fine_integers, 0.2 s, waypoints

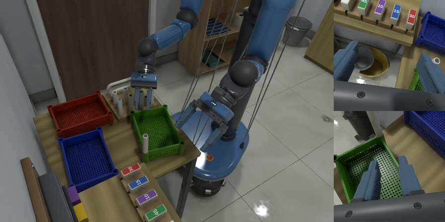R 530 163 903, 37 68 -63, 88 -48 0, 31. L 491 426 1016, 75 17 -64, 22 -98 0, 94. Base. Camera 790 786 1582, -35 -60 -72, -89 45 6
53037,16292,90253,-21506,-12819,-10224,3088,49104,42626,101599,-27460,-3080,-12818,9400,0,0,0

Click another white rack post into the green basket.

51679,11597,90126,-22174,-12007,-10434,3088,49100,42674,101572,-27456,-3086,-12817,9400,-3,0,-1
